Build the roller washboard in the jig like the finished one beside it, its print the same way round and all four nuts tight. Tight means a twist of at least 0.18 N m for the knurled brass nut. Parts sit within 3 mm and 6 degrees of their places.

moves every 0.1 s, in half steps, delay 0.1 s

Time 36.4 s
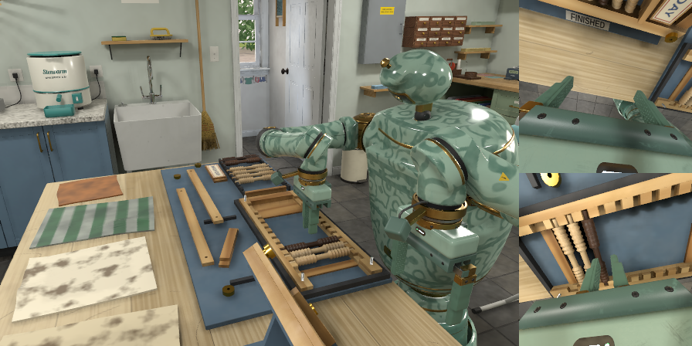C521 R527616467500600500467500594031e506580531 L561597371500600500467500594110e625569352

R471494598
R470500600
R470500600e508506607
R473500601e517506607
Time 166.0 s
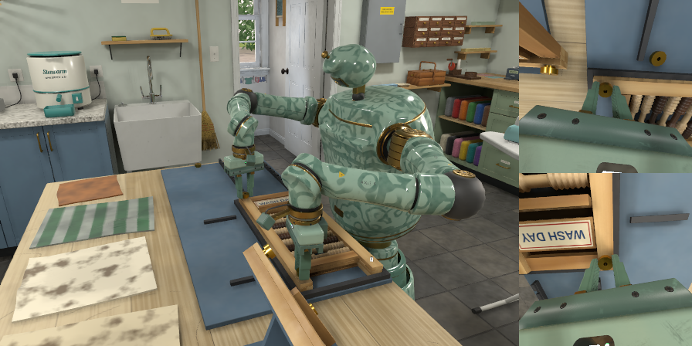C521 R487621517501600499405500469024e485564590 L520622418499600500502500600023e592576416

R500500500500602500500 L504500500500604500500
R500500500498602501500 L502500499500602500500e500502500
R500500500498604501500 L502500499498602501500
R500500500500604500500 L502500499498602501500
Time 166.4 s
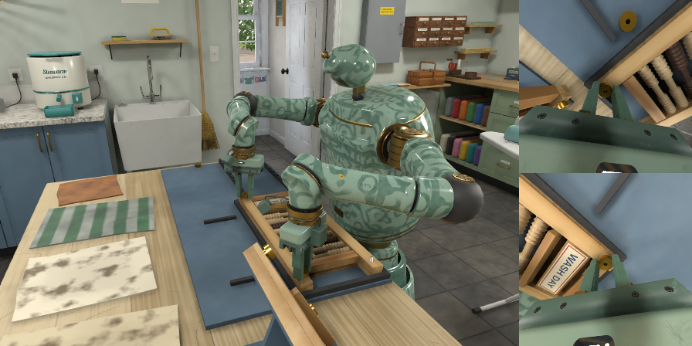C521 R487621517499600499411500545024e484567590 L520622418500600501572499569023e592577416

R500500500500602500500 L504500498498604501500
R500502500500602500500e497526499 L501500497498602501500
R500502500500604500500 L501500497499602503500
R500502500499604498500 L501500497499602503500
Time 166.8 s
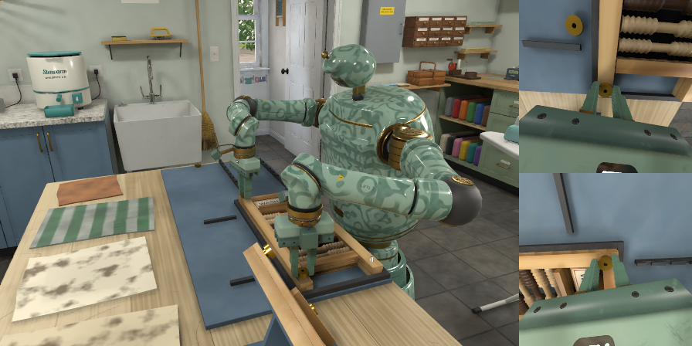C521 R487621517499600500469500595023e484571589 L520622418501600501600499498023e591580417

R500502500497602499500 L501500497498602501500
R500502500498602501500 L501500497498604501500
R500502500500602500500 L499500498499604503500
R500502500500602500500 L499500498501602502500
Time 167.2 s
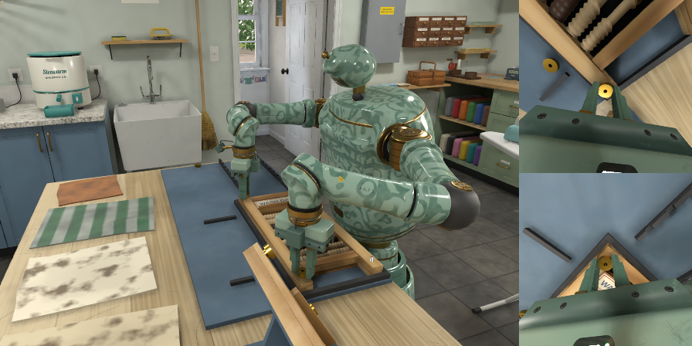C521 R487622517499600501553500585023e484576588 L521622418501600500562500422023e591582417

R500502500500602500500 L499500498501602502500
R500502500498602501500 L499500498501602502500
R500502500498602501500e502532495 L499500498499602503500e500506500
R500502500498602501500 L499500498499602503500
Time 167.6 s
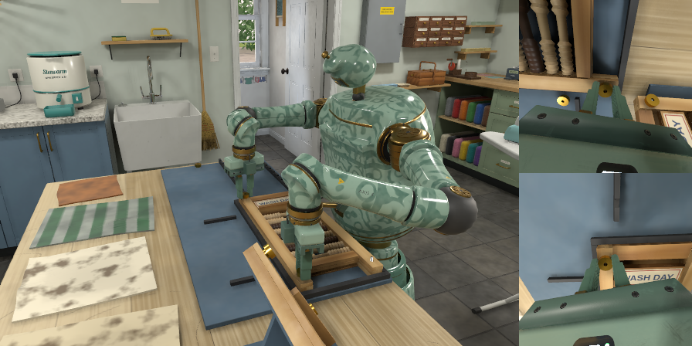C521 R487622517500600501597500523023e484581587 L521622418501600500489500401023e590584417

R500502500498596501500 L500500500501596502500
R500502500500560500500 L500500500500560500500
R500502500500520500500 L500500500500520500500
hold
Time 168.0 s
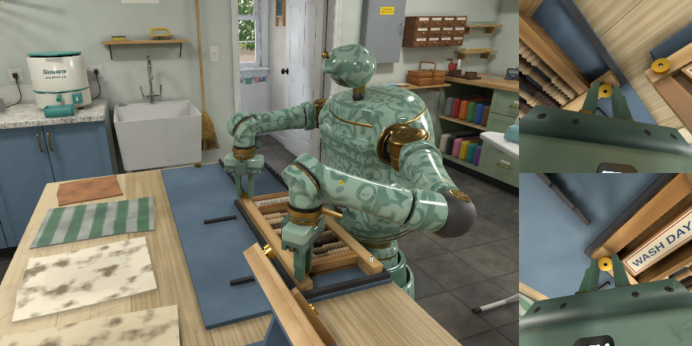C521 R487622517500600501597500477023e484584587 L521622418500600500446500416023e590586417

hold
R500502500500456500513 L498500501500456500513
R500502500500412500500 L498500501500414500500
R500500500500396500500 L500500500500398500500
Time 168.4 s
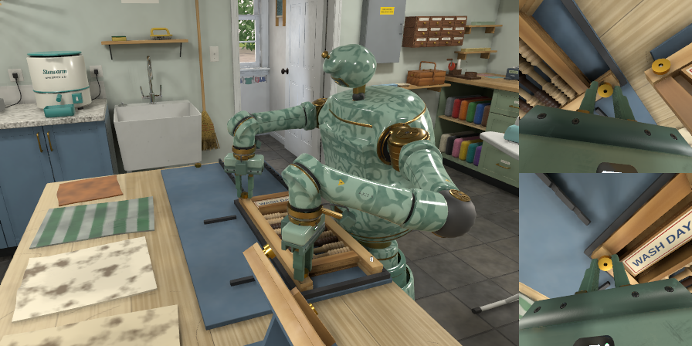C521 R487622517500600501600500499036e484582587 L520622418501600500466500406036e590585417

R503496501500396500500 L503498501500398500500
R503498501500398500500 L503498501500398500500
R500498500500398500500 L500500500500398500500
R500498500500398500500 L500500500499398498500
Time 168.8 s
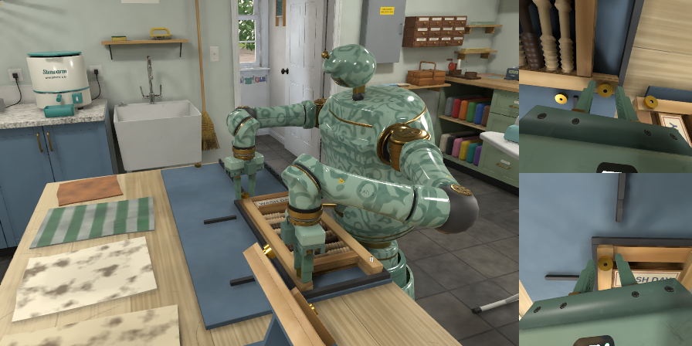C521 R487622517499600501564500577036e484576588 L520622418500600500551500414036e591582417

R502498499500398500500e500484504 L501498502499396498500
R503498501500398500500 L501498502500398500500
R501500502501398502500 L501498502500398500500
R500498500501398502500 L501498502500398500500
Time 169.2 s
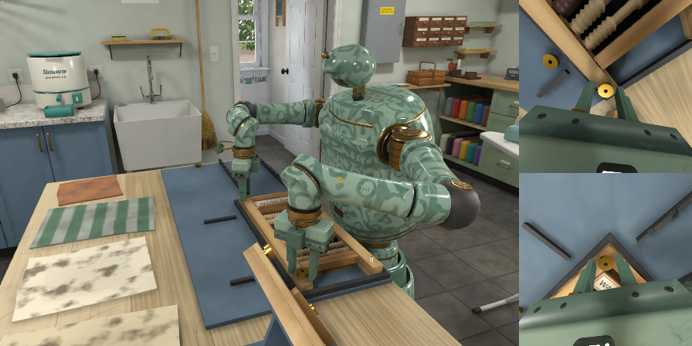C521 R487622517499600500492500600036e484572589 L520622418500600500597500475036e591580417

R500498500500398500500 L500498500500398500500
R500500500500398500500 L502500499500398500500
R501500502500398500500 L503500501502398499500
R503498501500398500500 L501498502502398499500
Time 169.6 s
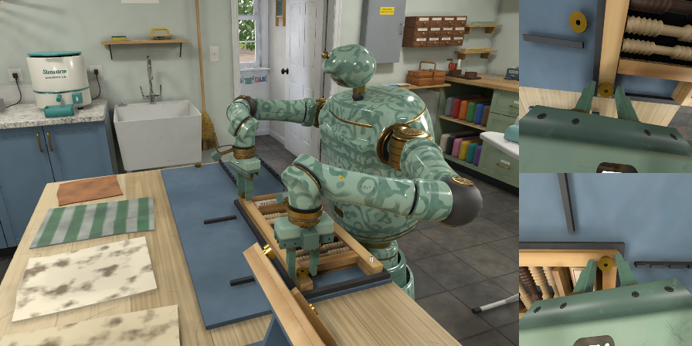C521 R487622517499600500431500572036e484567590 L520622418500600500591500541036e592578416

R503498501500398500500e501490502 L500498500500398500500
R500498500500398500500 L500498500500398500500
R501500502500398500500 L503498501500398500500
R503498501500398500500 L503500501501398497500
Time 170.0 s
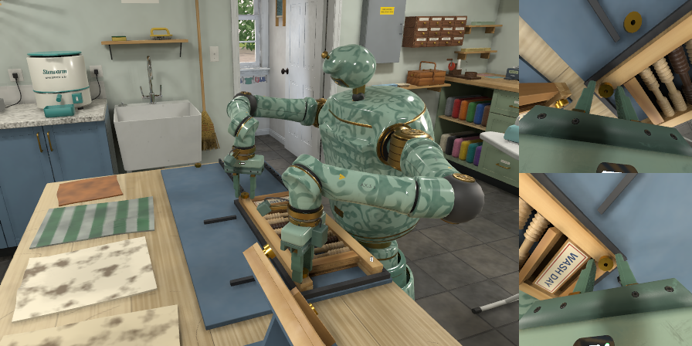C521 R487622517500600499400500502036e485565590 L520622418499600500536500593036e593577416

R501498502500398500500 L500498500502398499500
R500500500500398500500 L500498500500396500500e498484501
R500500500500398500500 L501500502500396500500
R503498501501396502500 L501498502500398500500
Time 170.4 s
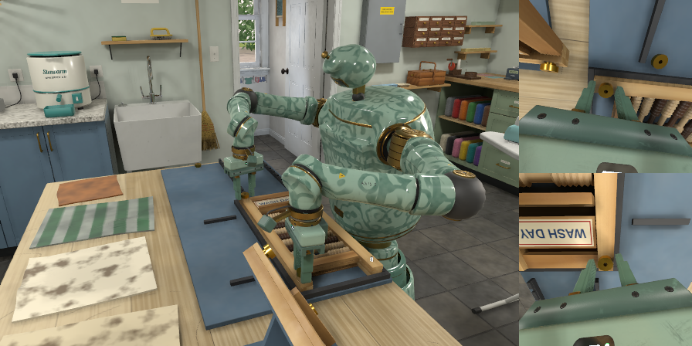C521 R487622517501600499427500431036e486561589 L520622418500600500459500591036e593574417

R503498501501396502500 L503500501500398500500
R500498500500398500500 L500498500500398500500
R501498502500398500500e501496497 L500498500502398499500
R501500502500398500500 L501498502502398499500
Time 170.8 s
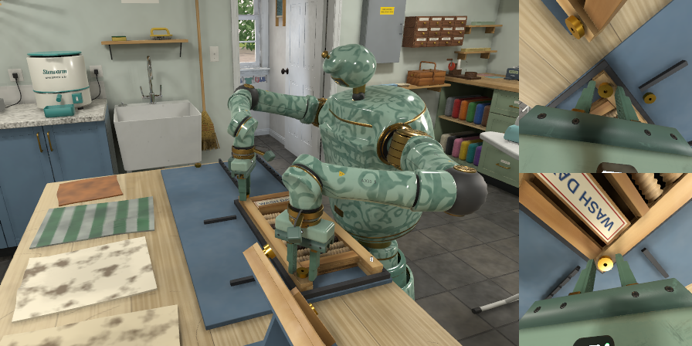C521 R487622517501600500507500400036e486559589 L520622418500600500404500527036e593573417

R500500500500398500500 L503498501500398500500
R502498499500398500500 L503498501499398498500
R503498501501404502500 L502500499499404498500
R501498502501442502500 L500498500500442500500
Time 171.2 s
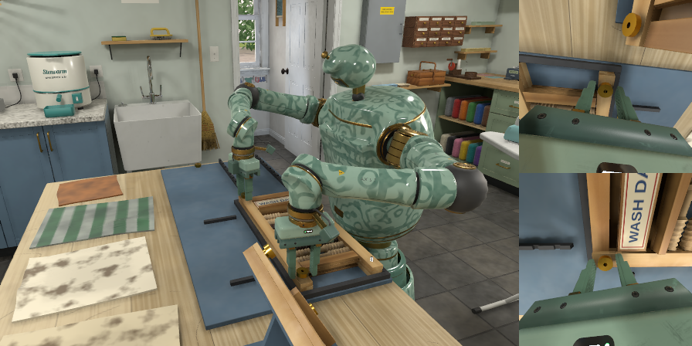C521 R487622517501600500568500426036e487557588 L520622418500600500408500461036e592571417

R501498502500486500464 L501498502501488502464
R500500500500540500500 L501498502500540500500e504496500
R500500500500584500500 L500500500500582500500
R500500500499600498500 L500500500500600500500
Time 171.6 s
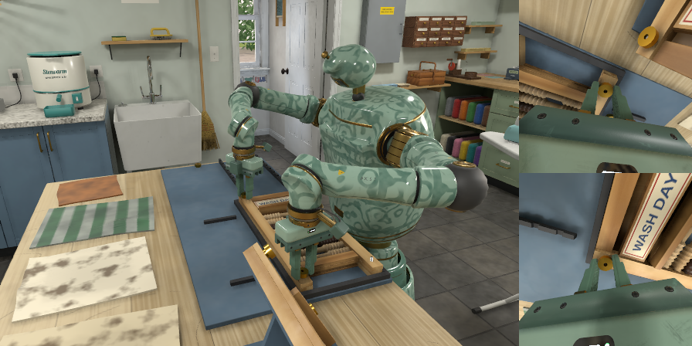C521 R487622517500600501564500423025e487557588 L520622418500600500406500465024e593571417

R500500500499602498500 L500500500500602500500
R500500500500602500500 L500500500501602502500
R500500500500604500500e495514504 L500500500501604502500
R500500500500604500500 L500498500499604503500
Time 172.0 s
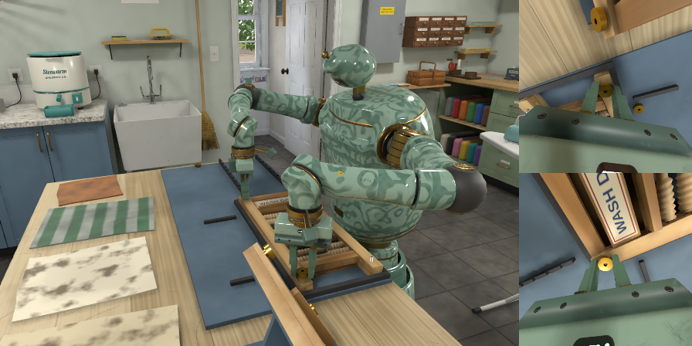C521 R487622517501600500482500402025e486560589 L520622418500600500413500550024e592573417

R500500500500602500500 L501498502499602503500
R500500500498602501500 L501498502501602502500
R500500500498602501500 L501498502500602500500
R500500500500602500500 L500498500500602500500
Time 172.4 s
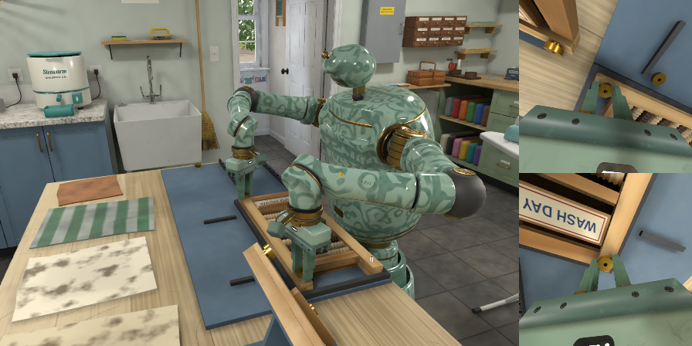C521 R487622517501600500424500435025e485562589 L520622418500600500464500593024e592575416

R500500500498604501500e495520503 L500498500501604502500
R500500500498604501500 L502498499501604502500e500502500
R500500500500602500500 L502498499500602500500
R500500500500602500500 L502498499500602500500
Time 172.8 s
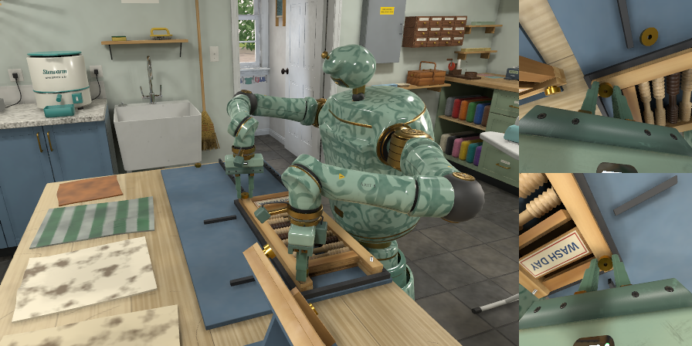C521 R487622517500600499400500508025e485565590 L520622418500600500541500591024e592577417

R501500502500596500500 L502498499500596500500
R501498502498560501500 L500498500500560500500
hold
R501498502500502500500
